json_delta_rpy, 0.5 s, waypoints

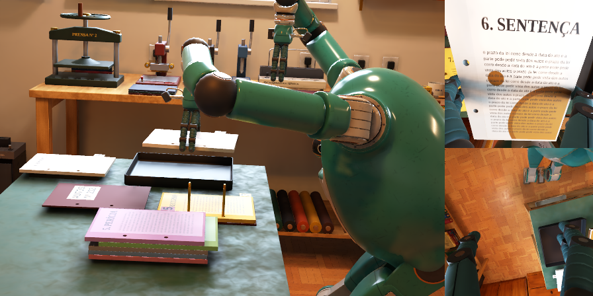R 309 -226 280, 0 0 -100, 0 100 0, 126, tips 0 -75 146, 12 74 147, -12 74 147. L 483 129 131, 0 0 -100, 12 -99 0, 126, tips 0 88 137, 12 -91 135, -12 -91 136. Base. Camera 69 1699 538, 20 -95 -25, -97 -22 5

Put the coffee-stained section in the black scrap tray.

{"right": {"position": {"x": -0.1, "y": 0.3, "z": 0.6}, "rotation": {"roll": 0.1, "pitch": -0.1, "yaw": 0.0}}, "left": {"position": {"x": 49.4, "y": -88.8, "z": -23.5}, "rotation": {"roll": -0.2, "pitch": -0.3, "yaw": 0.0}, "thumb": {"thumb_x": 0.0, "thumb_y": -25.9, "thumb_z": 10.9}, "index": {"index_x": 0.0, "index_y": 17.9, "index_z": 8.9}, "middle": {"middle_x": 0.0, "middle_y": 23.7, "middle_z": 9.9}}}
